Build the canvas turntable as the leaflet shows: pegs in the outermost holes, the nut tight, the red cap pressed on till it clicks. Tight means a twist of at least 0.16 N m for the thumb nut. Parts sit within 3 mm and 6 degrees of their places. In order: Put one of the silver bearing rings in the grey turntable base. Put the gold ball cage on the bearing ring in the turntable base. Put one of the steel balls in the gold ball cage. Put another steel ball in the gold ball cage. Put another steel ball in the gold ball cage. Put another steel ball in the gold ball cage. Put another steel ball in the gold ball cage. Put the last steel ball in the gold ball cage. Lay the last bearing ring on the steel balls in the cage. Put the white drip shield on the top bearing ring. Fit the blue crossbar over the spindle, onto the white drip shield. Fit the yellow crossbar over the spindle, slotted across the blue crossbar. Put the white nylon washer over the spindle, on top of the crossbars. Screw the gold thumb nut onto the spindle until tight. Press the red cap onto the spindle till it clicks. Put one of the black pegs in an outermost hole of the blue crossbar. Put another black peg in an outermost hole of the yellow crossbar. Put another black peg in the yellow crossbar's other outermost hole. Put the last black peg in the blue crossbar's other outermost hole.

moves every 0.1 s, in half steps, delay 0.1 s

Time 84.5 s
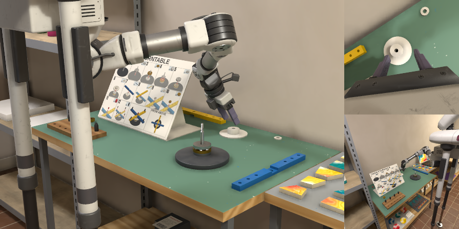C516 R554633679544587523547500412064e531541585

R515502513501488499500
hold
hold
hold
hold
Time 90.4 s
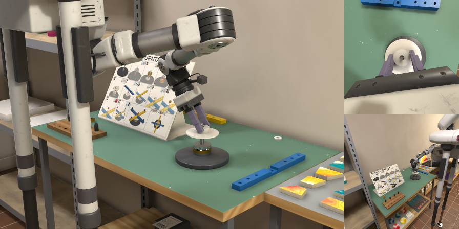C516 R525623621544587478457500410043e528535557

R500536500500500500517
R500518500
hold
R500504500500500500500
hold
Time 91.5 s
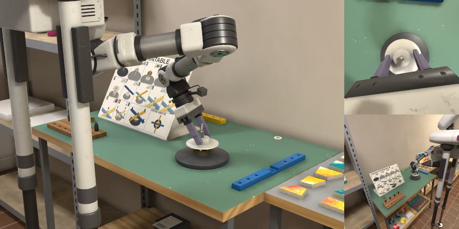C516 R527628621545587478456500410060e528537556

R571452475500546500492
R567474477500566500500e499496499
R551496482500576500500e508514518
R540514482500582500500
R540518482500582500500
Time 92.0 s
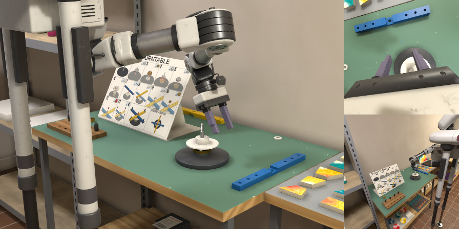C516 R542621615529587460419500441052e528537556

R546522479499582499500
R553524477499582499500e509538511
R564526474500582500500e508538510
R573526469500582500500e506538508
R582528466500582500500e506544511
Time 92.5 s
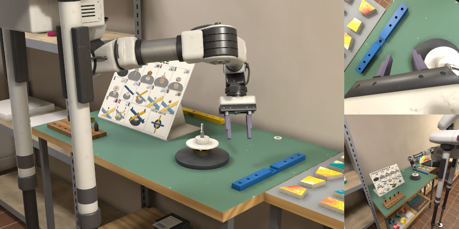C516 R555627610495587450400499509052e530547559

R587530463500580500500e507548517
R586528464501574499500e507544522
R580526467500562497500
R560518476500544497500
R539512484499526499500
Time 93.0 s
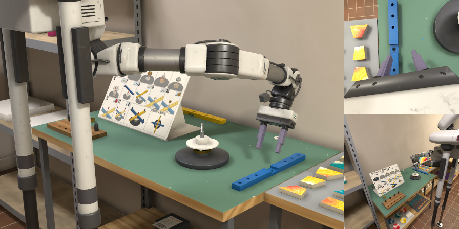C516 R575634601466586463425499566052e532558565

R519504493500512497500
hold
hold
hold
hold
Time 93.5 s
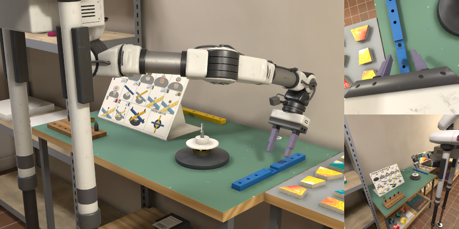C516 R578635600464587466431500572052e532559566

R498526493
R498550487
R497558489
R498542496
R500522500500500500500
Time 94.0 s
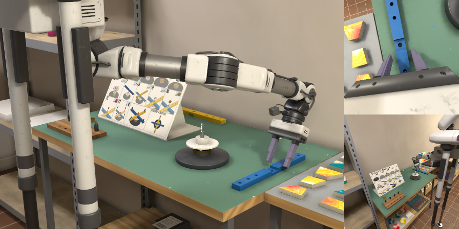C516 R578644598464587466431500572052e532564566

R500508500
hold
R500500500500500500466
hold
hold
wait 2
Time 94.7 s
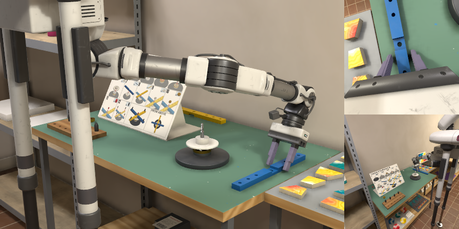C516 R578646598464587466431500572035e532566566

hold
hold
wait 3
R499478499500502500500e503480497
R491458498500506500500
R468450488500522500500
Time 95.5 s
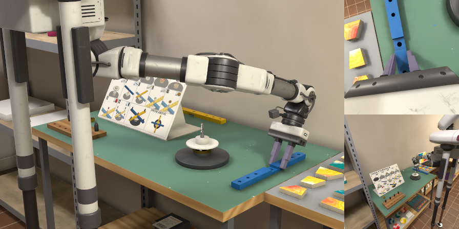C516 R578643598464587466432500573029e532565566

R438458476501540501500
R410458465500558503500e467474384
R392454465500570503500e453468367
R384450474500578503500
R383450486500582503500
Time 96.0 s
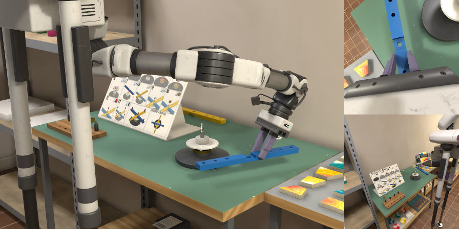C516 R556631591452587487475500597029e523555537

R391446510500584503500e426476388
R398448529501584501500e430472407
R407446553503582503500e434472424
R413448567503582503500e442470442
R427452575503574503500e454470459
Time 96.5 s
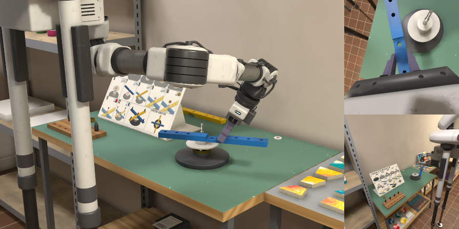C516 R533619597454587518537500593029e509550517

R441458571501562501500e467468473
R459470555501544501500e484476491
R475482537501528501500e490484493
R490490518503514503500e496492499
R496496507e499500499
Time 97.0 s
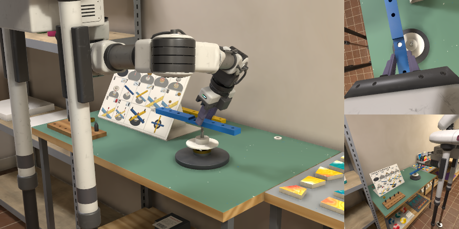C516 R522611611465587536572500569029e502543511

hold
hold
hold
R518500516499500499500
R531500531
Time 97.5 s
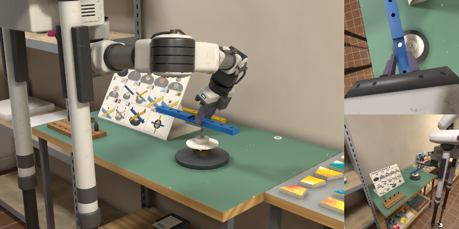C516 R523611612465586536572500569029e503543512

R534500534
R525502523
R515510511
R504522504
R500530500
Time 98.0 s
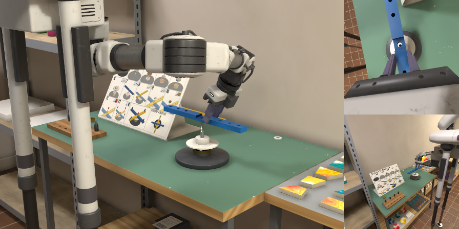C516 R528613617465587536572500569029e508545517

R500530500
R501530499
R501530499e504512504
R500532497e503508503
R500530500
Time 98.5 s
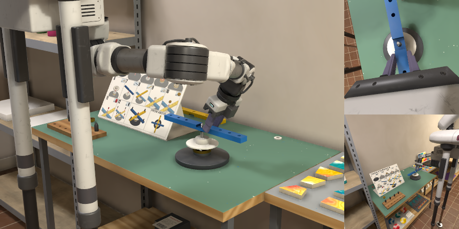C516 R528621617465587536572500569029e509548518

R500526500
R500524500499500499517
R501514499
hold
R501502499
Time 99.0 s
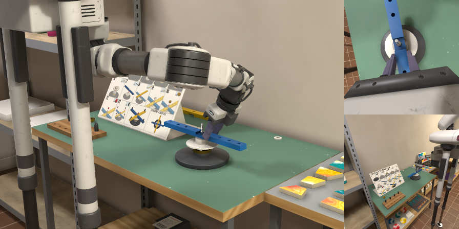C516 R528626617465587535572501569040e510551518

hold
hold
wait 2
R500472503
R502444507
R505418521
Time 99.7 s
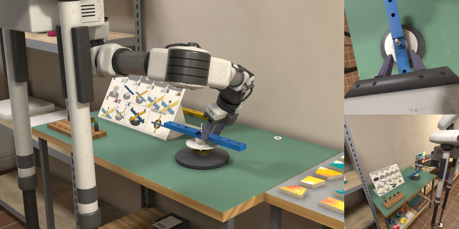C516 R528623617465587535572501569046e509548518

R509410543e517456526
R515430576e540464555
R518462602500500500540e557482578
R522498619501500501540e566502597
R524518626503500500540
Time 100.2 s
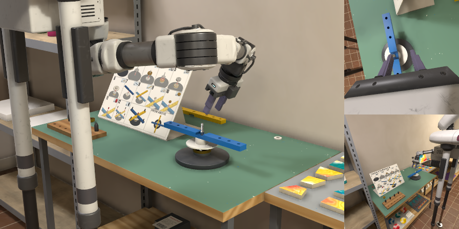C516 R531607633466587535572501569046e520542533

R522530628501500499540
R521532626501500499540
R521532626501500499529e540520617
R521532626
R515534627
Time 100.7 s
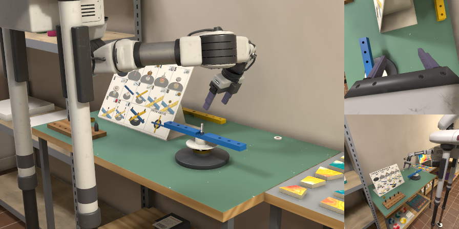C516 R536613662465587536572500570086e530547556

R508534626
R500538626
R494538626e497530623
R484540625e487524623
R478540623
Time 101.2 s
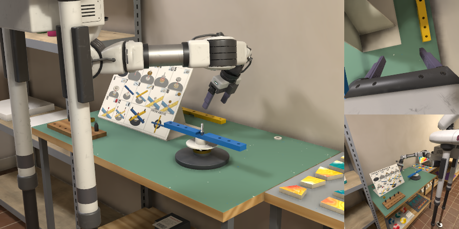C516 R537623696465587535572501570092e532556594

R470542621501502499500
R464542615
R462538603e459524603
R465532587
R475522561
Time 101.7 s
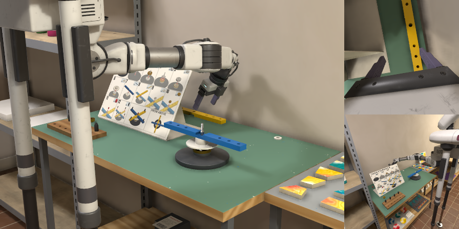C516 R528632724465587536572501569092e522563621

R484516536
R494508516
hold
hold
hold
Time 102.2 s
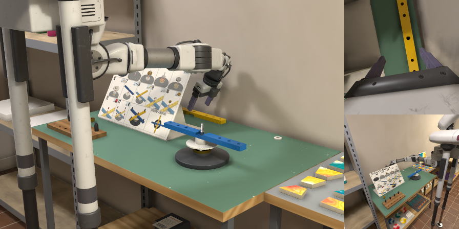C516 R525635731465587536572500569092e519565626

hold
R498514511500502500489
R494530522
R490544529500502500500
R491548525500502500500
R492540517
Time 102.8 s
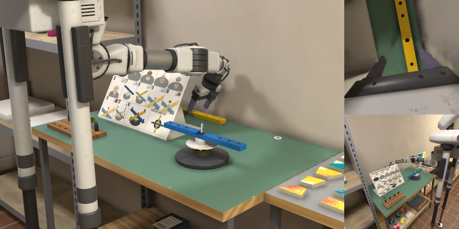C516 R524640735466587536573500568081e516568630

R496526510
R499512504
hold
hold
R500498500500502500460
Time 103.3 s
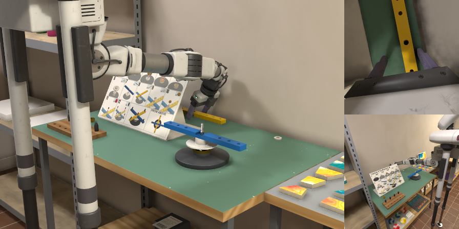C516 R523646737466587537573500568081e512573634

R500500500500502500460
R500500500500500500460
hold
R500500500500500500460
R500500500500500500466
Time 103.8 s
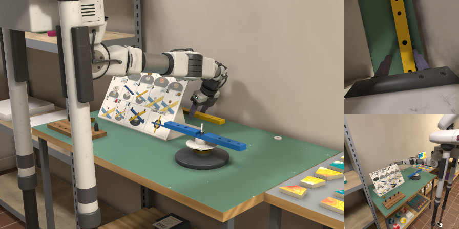C516 R523646737466587537574500568044e512572633

hold
hold
hold
hold
hold
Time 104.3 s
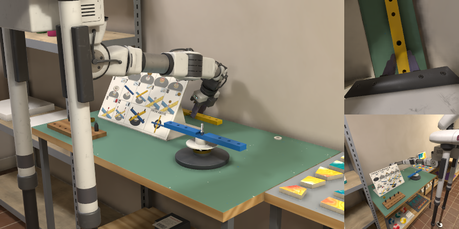C516 R523646737466587537574500568029e512572633

hold
R505478491
R513454477
R536440451e547456442
R553444426500498500500e551458428
R569448411e551466419
R574452405499496501500e541472416
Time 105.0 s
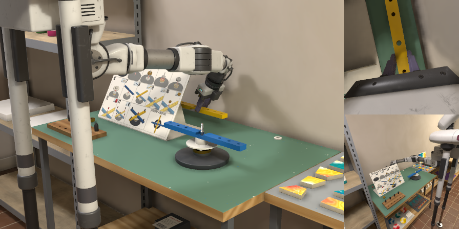C516 R530635726467587537573500568029e523564619

R577452402e535476419
R577452402e530476422
R576454404500498500500e524474425
R576452404500496500500
R571452400499492501500
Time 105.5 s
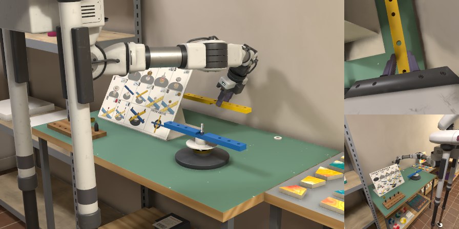C516 R550623702466587536572500569029e530557600

R568454397499488501500
R559456392500480500500e510480450
R548456387500470500500e508476456
R529458381500454500500e503478457
R513462377499442501500e501484463
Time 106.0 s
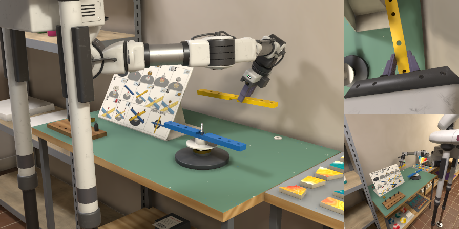C516 R565611676460587530559500581029e533553587

R495468380497430500500e501480469
R482472382497422500500e500478467
R466478389497418500500e498478458
R455484392499418501500e497480446
R437488400499418501500e494474435
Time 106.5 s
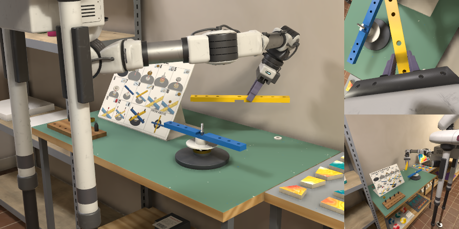C516 R561604646451587500500500600029e533548576

R419496408499420501500e489456434
R402502420499424501500e481430437
R397510429499432501500e480434447
R411520447499446501500e485464460
R434532462499462501500e493496472
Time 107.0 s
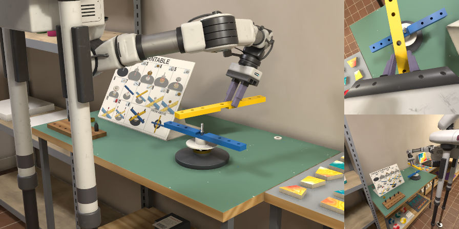C516 R540604625460587470440500580029e529535560

R464536481499478501500e499510489
R484532494e503514500
R497520500e503508505
R499508501
hold
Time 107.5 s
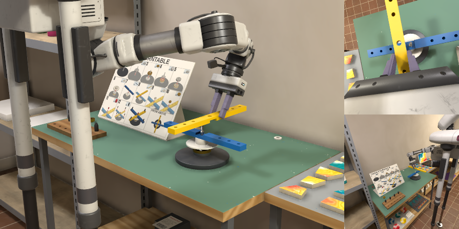C516 R534611622464586465430500572029e529537559

hold
hold
R487502515
R475504528
R472504531
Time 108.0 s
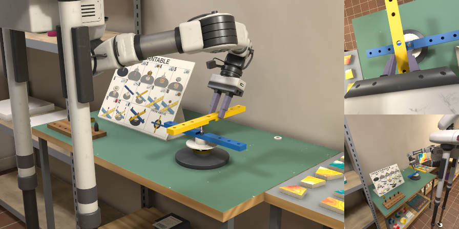C516 R531612624464587465430500572029e529538561

R479504524
R488512513
R495522506
R500530500
R500532500
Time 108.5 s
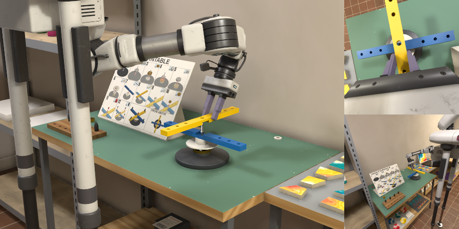C516 R529616628464587465430500572029e530541563

R501532499e503514505
R500530500e503514505
R500530500e503514505
R500530500e503516505
R500528500e501514501
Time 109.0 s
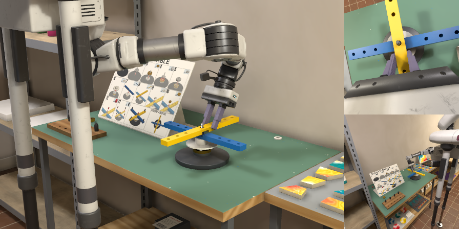C516 R529624627464587465430500572029e531545564

R500522500e501512501
R500516500e502508504
R501516499501500499500e500504497
hold
R500502500
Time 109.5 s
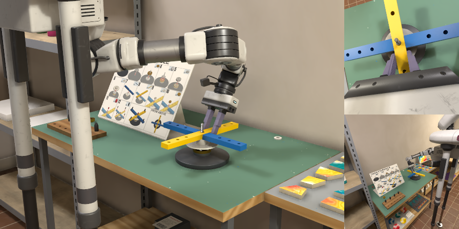C516 R529627627464586465430500572029e531546565

hold
hold
R500502500500500500517
hold
hold
hold
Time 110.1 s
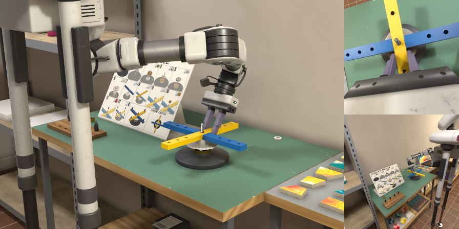C516 R529627627464586465430500571029e531546565

R500500500
hold
hold
hold
R515480513
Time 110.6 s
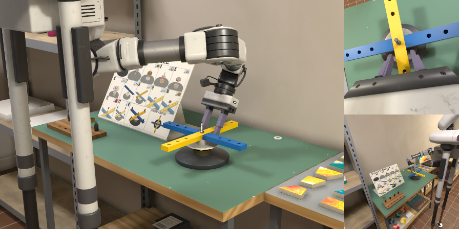C516 R529627627464586465430500571046e531546565

R531458528500498500500
R554438548500486500500
R570432560500470500500e503474581
R576446563500448500500e500470599
R574468556500428500500e491460600
